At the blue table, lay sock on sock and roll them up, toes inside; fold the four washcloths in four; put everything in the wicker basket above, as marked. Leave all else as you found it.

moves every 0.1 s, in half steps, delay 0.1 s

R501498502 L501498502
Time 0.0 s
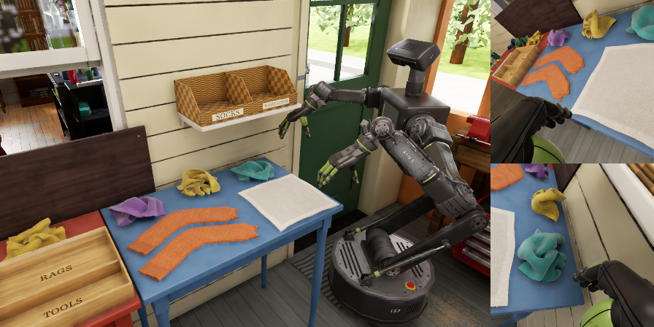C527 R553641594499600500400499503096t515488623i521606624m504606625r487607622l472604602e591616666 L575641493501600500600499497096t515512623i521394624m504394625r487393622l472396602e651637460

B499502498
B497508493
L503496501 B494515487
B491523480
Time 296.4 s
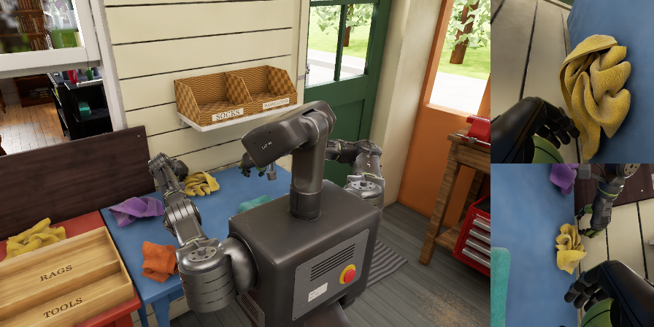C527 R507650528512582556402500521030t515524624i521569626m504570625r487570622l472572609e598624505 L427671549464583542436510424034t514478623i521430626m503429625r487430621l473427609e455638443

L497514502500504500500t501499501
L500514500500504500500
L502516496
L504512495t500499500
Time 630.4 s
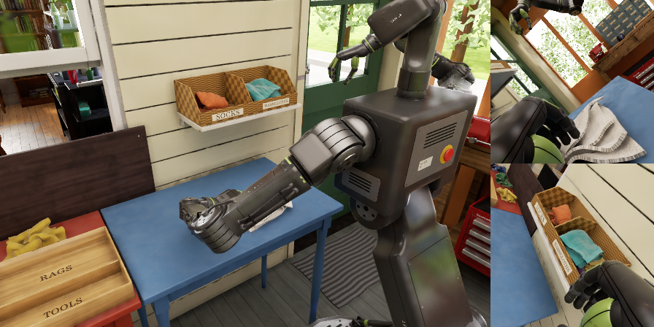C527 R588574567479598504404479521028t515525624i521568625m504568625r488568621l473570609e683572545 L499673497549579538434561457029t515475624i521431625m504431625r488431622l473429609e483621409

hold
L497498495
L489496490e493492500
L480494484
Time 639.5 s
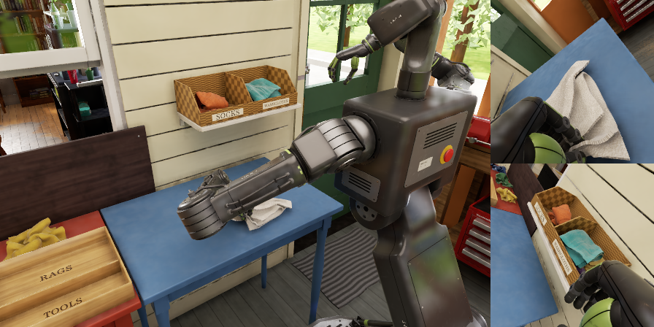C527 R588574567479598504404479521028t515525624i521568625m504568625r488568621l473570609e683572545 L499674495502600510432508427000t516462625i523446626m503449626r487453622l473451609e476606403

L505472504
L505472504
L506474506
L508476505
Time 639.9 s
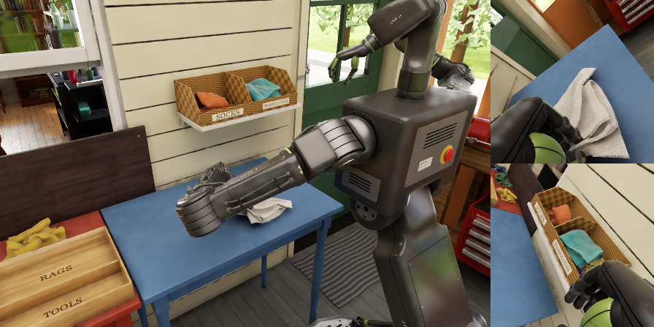C527 R588574567479598504404479521028t515525624i521568625m504568625r488568621l473570609e683572545 L500668496502600510432508427000t516462625i524446626m503449626r487453622l473451609e475604403

L508480505
L504486502
L503492501
hold
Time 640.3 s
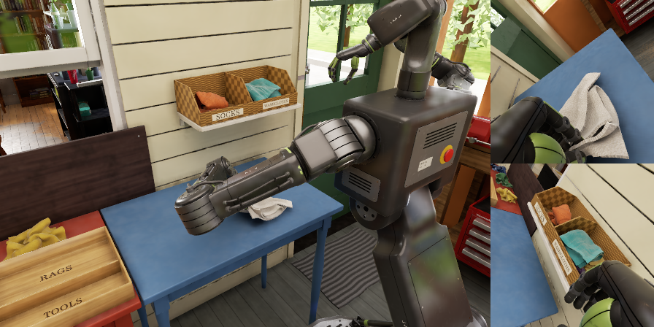C527 R588574567479598504404479521028t515525624i521568625m504568625r488568621l473570609e683572545 L501665497502600510432508427000t516462625i524446626m503449626r487453622l473451609e474603404

hold
hold
L503494501
L506490501
L508482505
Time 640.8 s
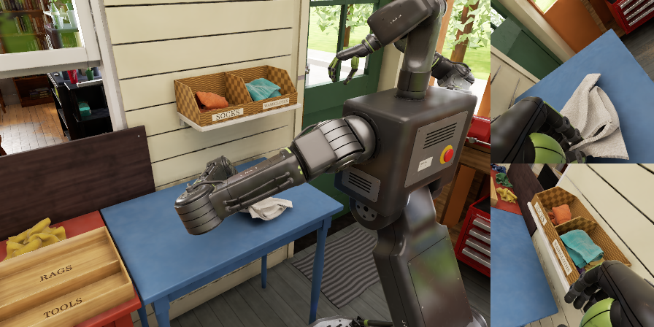C527 R588574567479598504404479521028t515525624i521568625m504568625r488568621l473570609e683572545 L502664497502600510432508427000t516462625i524446626m503449626r487453622l473451609e474603404

L508476509
L512470511498500501500
L516466514
L518464517498502501500
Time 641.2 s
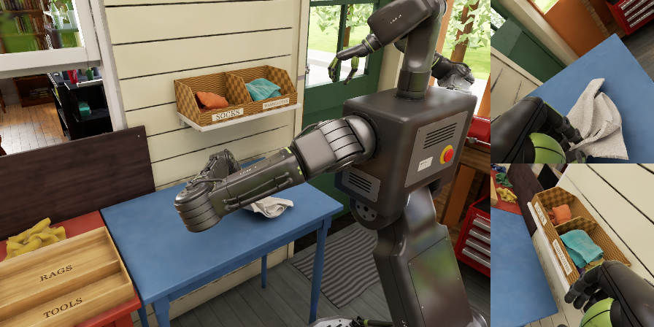C527 R588574567479598504404479521028t515525624i521568625m504568625r488568621l473570609e683572545 L504659499501600509432507427000t516462625i524446626m503449626r487453622l473451609e474603406

L518464517
L518464517498500501500
L519464519498500501500
L522466519498502501500
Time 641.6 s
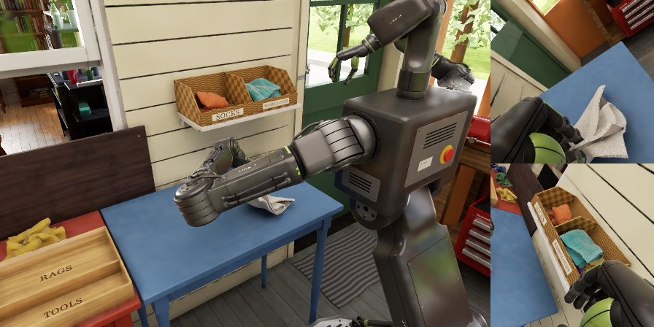C527 R588574567479598504404479521028t515525624i521568625m504568625r488568621l473570609e683572545 L508651504501600507431506428000t516462625i524446626m503449626r487453622l473451609e473602412

L522468519
L523468521499504503500
L523468521
L523470521500504500500
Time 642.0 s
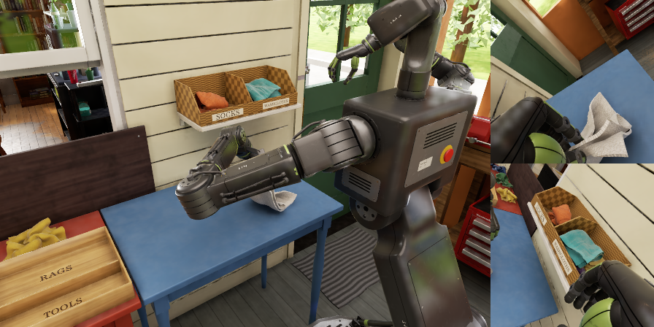C527 R588574567479598504404479521028t515525624i521568625m504568625r488568621l473570609e683572545 L512645508499600507429504429000t516462625i524446626m503449626r487453622l473451609e473603417

L523470521
L523470521500502500500e500492538
L523472518498502501500
L521476515500502500500
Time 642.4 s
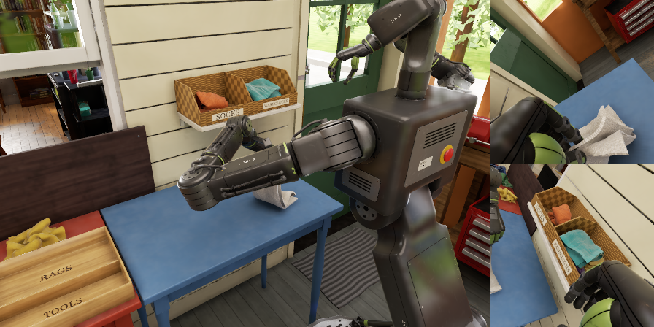C527 R588574567479598504404479521028t515525624i521568625m504568625r488568621l473570609e683572545 L517639513499600506428504431000t516462625i524446626m503449626r487453622l473451609e473602425

L516480511500502500500
L512484507
L507490503
hold
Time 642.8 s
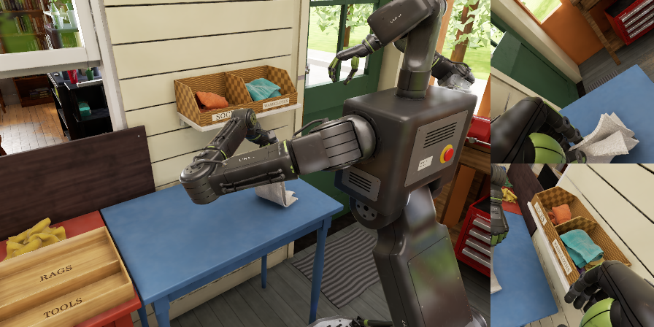C527 R588574567479598504404479521028t515525624i521568625m504568625r488568621l473570609e683572545 L520635516499600506427503431000t516462625i524446626m503449626r487453622l473451609e473601430

hold
L501498497
hold
L501496497
L502492499500502500500
L503484501
L504474500500502500500
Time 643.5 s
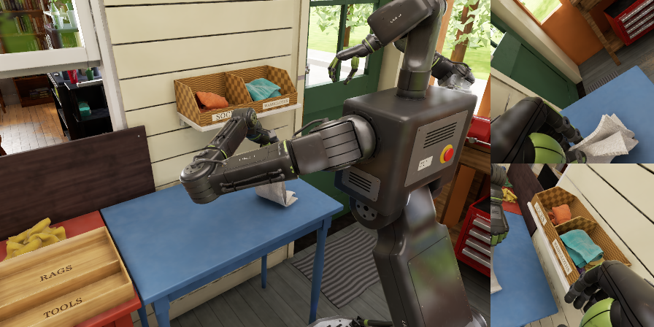C527 R588574567479598504404479521028t515525624i521568625m504568625r488568621l473570609e683572545 L521634516499600506427504432000t516462625i524446626m503449626r487453622l473451609e473601431

L507468500
L507466500500502500500
L506464501500504500500
L507464503502504499500
